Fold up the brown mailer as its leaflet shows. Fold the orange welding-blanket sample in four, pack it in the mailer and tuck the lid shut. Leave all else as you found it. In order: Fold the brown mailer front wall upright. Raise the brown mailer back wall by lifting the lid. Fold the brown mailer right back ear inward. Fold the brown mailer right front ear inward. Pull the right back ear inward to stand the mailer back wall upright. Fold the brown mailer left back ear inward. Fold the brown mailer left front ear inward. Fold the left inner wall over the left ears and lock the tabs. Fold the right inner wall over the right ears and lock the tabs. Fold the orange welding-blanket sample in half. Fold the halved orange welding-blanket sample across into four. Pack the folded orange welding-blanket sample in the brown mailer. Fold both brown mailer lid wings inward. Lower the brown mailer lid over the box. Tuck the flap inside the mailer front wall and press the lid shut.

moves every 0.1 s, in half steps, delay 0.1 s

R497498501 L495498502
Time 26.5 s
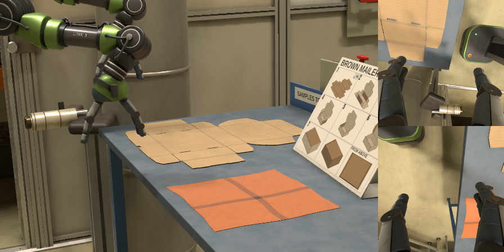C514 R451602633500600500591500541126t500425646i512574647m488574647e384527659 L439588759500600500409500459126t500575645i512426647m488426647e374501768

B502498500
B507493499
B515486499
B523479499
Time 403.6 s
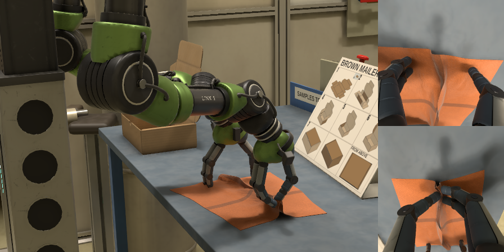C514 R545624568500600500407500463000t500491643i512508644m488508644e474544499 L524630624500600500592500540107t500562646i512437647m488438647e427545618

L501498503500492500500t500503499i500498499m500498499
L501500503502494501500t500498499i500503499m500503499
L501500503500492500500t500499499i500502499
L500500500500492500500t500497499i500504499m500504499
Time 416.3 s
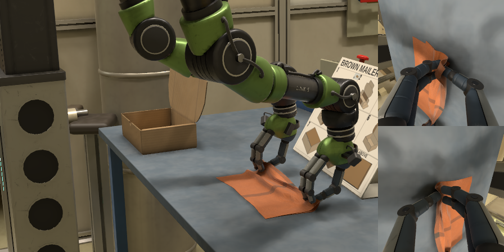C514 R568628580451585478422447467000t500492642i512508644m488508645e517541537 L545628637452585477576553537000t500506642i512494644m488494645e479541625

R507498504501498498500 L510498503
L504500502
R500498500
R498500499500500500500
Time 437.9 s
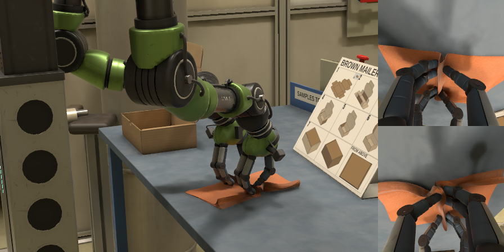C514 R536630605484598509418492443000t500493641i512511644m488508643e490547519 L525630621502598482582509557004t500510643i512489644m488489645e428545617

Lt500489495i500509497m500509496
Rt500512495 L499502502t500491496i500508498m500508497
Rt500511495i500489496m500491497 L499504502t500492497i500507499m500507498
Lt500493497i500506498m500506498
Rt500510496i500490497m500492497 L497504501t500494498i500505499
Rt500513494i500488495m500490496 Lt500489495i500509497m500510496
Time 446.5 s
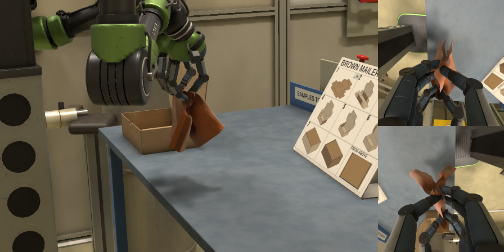C514 R496574617495599515406500465000t500493642i512507644m488508645e470546521 L490575634506599486594500535000t500506642i512492644m488493645e386537640

R499500497 B480563501
B481561501
B482558501
B483552501
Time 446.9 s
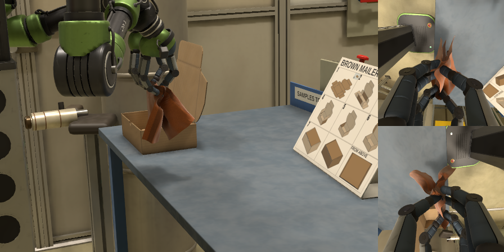C514 R478574638495599515406500465000t500493642i512507644m488508645e452546542 L472575655506599485594500535000t500506642i512492644m488493645e368537661

B486544500
B489534500
B493523500
B496512501
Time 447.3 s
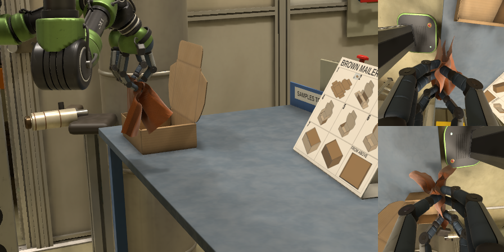C514 R464574654495599514406500465000t500493642i512507644m488508645e439546557 L458575671506599485593500535000t500506642i512492644m488493645e355537676

B499506500
B500510500
B500520500
B500532501
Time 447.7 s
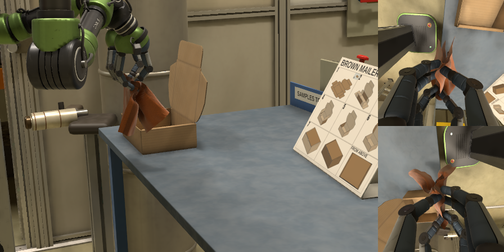C514 R463574656495599515406500465000t500493642i512507644m488508645e436546561 L456574673506599486594500535000t500506642i512492644m488493645e352537680

B500542501
B500551501
B500557500
B500561500
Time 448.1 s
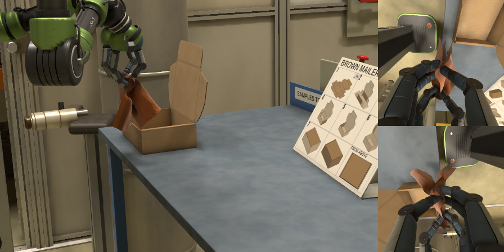C514 R456574672495599515407500464000t500493642i512507644m488508645e430546577 L449575688506599486593500536000t500506642i512492644m488493645e345537694

B500563500
B500563501
B500562501
B500558501
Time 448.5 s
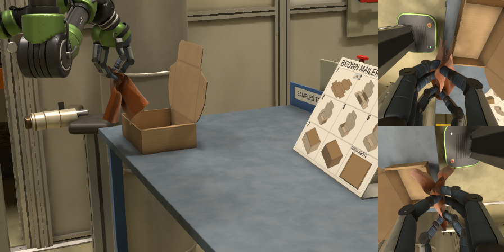C514 R446574696495599515407500464000t500493642i512507644m488508645e420546600 L439575713506599486593500536000t500506642i512492644m488493645e335537718

B500554501
B500547501
B500539500
B500528500
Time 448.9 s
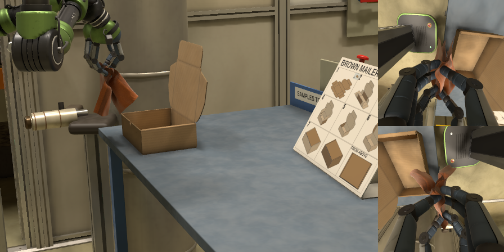C514 R436574718495599514407500464000t500493642i512507644m488508645e411546621 L429575735506599485593500536000t500506642i512492644m488493645e326537739

B500518500
hold
hold
hold
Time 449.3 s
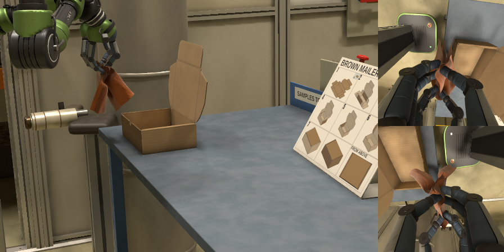C514 R433574725495599514407500464000t500493642i512507644m488508645e407546629 L426575742506599485593500536000t500506642i512492644m488493645e323537747

hold
hold
hold
hold
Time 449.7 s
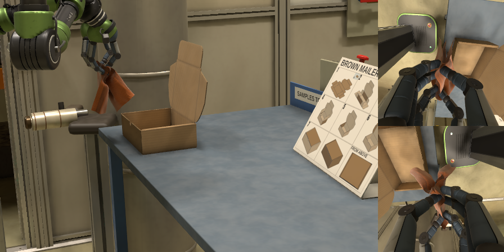C514 R433574724495599515407500464000t500493642i512507644m488508645e408546629 L427575741506599486593500536000t500506642i512492644m488493645e322537747

hold
hold
hold
hold
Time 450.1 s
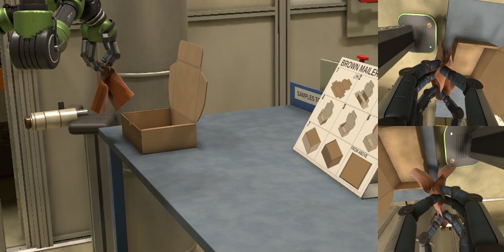C514 R433574725495599514407500464000t500493642i512507644m488508645e408546629 L426575742506599486593500536000t500506642i512492644m488493645e322537747

L499500497
R499504493498500504500 L500506491497500505500
R501510485497500510500 L503512481496500511500
R506516473494500515500 L508520468494502519500
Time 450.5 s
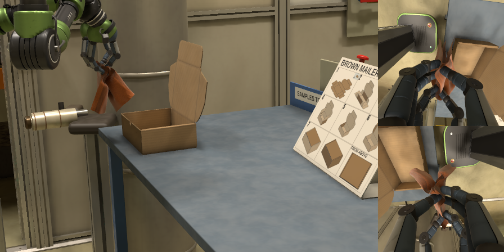C514 R433574724495599515407500464000t500493642i512507644m488508645e407546629 L426575741506599486593500536000t500506642i512492644m488493645e323537747

R508520465494502519500 L510526457491502525500i500513494
R510522462493502521500 L513528452489502528500
R508524461492502523500 L513530452489502528500
R508526461492500523500 L514532453490502526500
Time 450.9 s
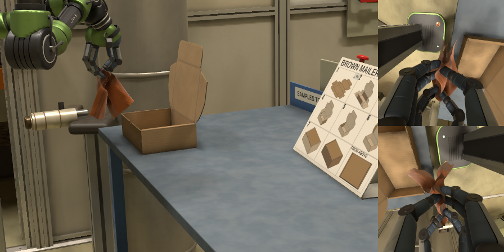C514 R434578719484598511407489465000t500493642i512507644m488508645e405546627 L428579735492598480593515535000t500506642i512492644m488493645e332541748

R510528462492500523500 L517534457490500526500
R513530464492500523500 L521536461491500525500
R519532465492502523500 L527536467492500523500
R525534468491502520500 L532534479493500517500
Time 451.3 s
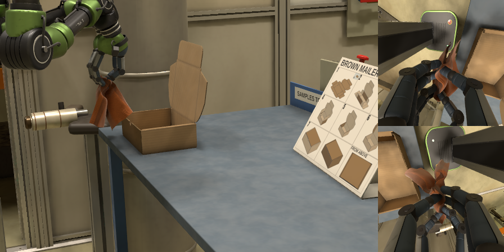C514 R435582713472596507409476466000t500493642i512507644m488508645e402545626 L430584728478594475590529533000t500506642i512492644m488493645e345545748

R531534473492500518500 L538528489496500511500
R538532484 L542524503
R544528495496500507500 L544520511500500500500
R549524506499500502500 L546518516500500496500
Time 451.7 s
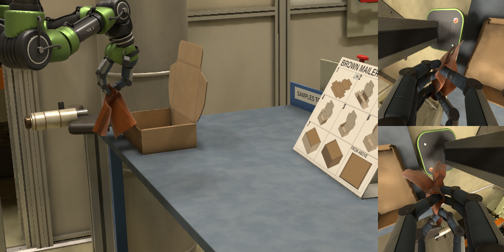C514 R440589707459591502413462468000t500494642i512507644m488508645e401546630 L437590724468591472586540532000t500506642i512492644m488493645e355547746

R551522515501500498500 L548516517501500494500
R552522517501500494500 L548518517503500490500
R554524518503500490500 L548522517504500489500
R552526517505500487500 L545524518506500485500
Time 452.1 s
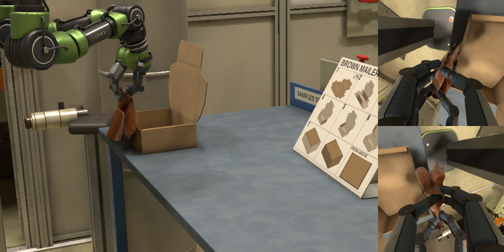C514 R450593709459591502413462468000t500493642i512507644m488508645e404547636 L445594727471592473587538532000t500506642i512492644m488493645e361547745

R549528518507500483500 L543526517507500483500
R549528518506500481500 L541526516507500483500
R548528517506500481500 L540526515507500483500
R541524513505500482500 L533522514506500485500
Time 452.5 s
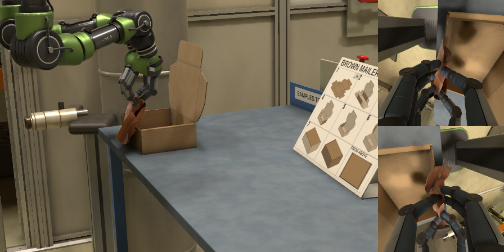C514 R459598713467594505411470467000t500493642i512507644m488508645e406547639 L454599730479595476590529533000t500506642i512492644m488493645e364547745

R529520509505500487500 L526516510504500489500
R517510507 L515508506502500492500
R505504503
hold
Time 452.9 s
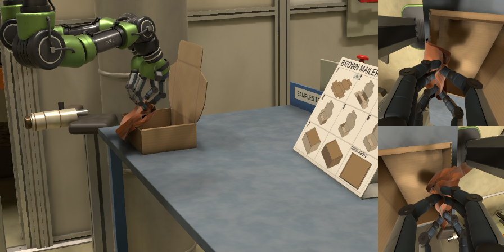C514 R466602715475596507408478466000t500493642i512507644m488508645e407547640 L459602732485596478592522534000t500506642i512492644m488493645e365547745

hold
hold
hold
L498500499
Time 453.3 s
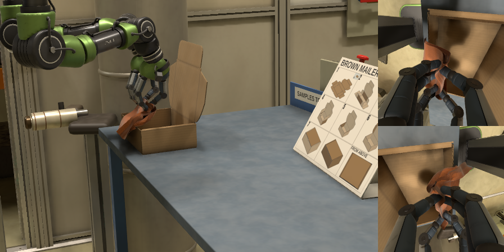C514 R466602715475597507408479466000t500493642i512507644m488508645e407547640 L460602732486597478592521534000t500506642i512492644m488493645e365547745

hold
hold
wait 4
R502506501501500498500 L501506503
R507514504 L506512506501500498500
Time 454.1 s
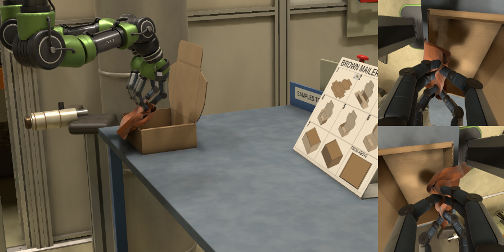C514 R466602715475597508408479466000t500493642i512507644m488508645e407547640 L459602732486597478592521534000t500506642i512492644m488493645e365547745

R512522507502500496500 L512522507502500496500
R517528507503500495500 L517528507503500495500
R518530505502500492500 L517530507501500494500
R518532505502500492500 L517532507502500492500
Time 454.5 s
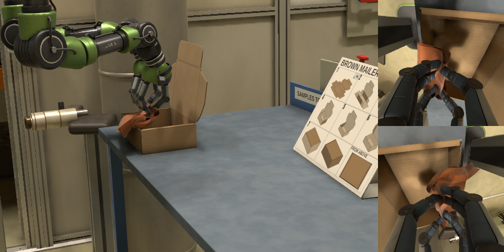C514 R468606716477597509408481466000t500493642i512507644m488508645e407547641 L462606733488597479592519534000t500506642i512492644m488493645e366547745

R518532505502500492500 L517532507502500492500
R517532507502500492500 L517532507504500493500
R517532507504500493500 L517532507504500493500
R517532507504500493500 L517532507503500490500
